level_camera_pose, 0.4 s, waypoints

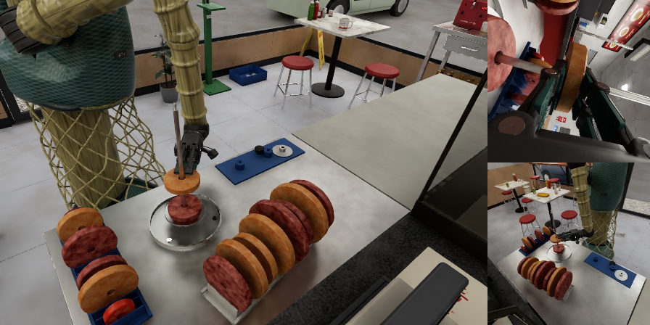R -142 573 692, -3 3 -100, 0 -100 -3, 20. Camera 744, 3 60 80, 100 -5 0
R465643423497503400500400497020

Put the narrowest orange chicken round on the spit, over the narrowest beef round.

R464659423498514401500401486013
